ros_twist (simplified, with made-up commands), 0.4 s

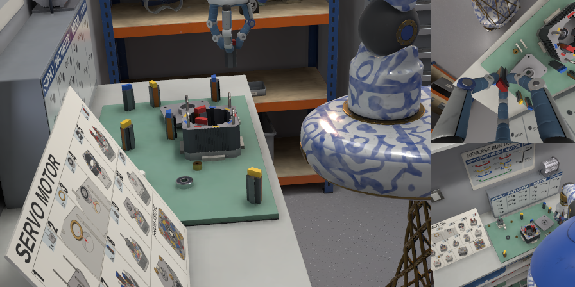R 347 -182 168, 1 0 -100, 95 32 1, 16, tips 0 -17 146, 13 8 146, -15 8 146. Base. Camera 451 1180 583, -4 -90 -43, -100 7 -5

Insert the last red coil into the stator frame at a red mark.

twist: {linear: {x: 0.024, y: 0.165, z: 0.037}, angular: {x: 0.00, y: 0.00, z: 1.63}}
gripper: {position: 0.002}
thumb: {thumb_x: 0.000, thumb_y: 0.000, thumb_z: 0.000}
index: {index_x: 0.000, index_y: 0.000, index_z: 0.000}
middle: {middle_x: 0.000, middle_y: 0.000, middle_z: 0.000}
cmd_vel: {linear: {x: 0.000, y: 0.000}, angular: {z: 0.000}}
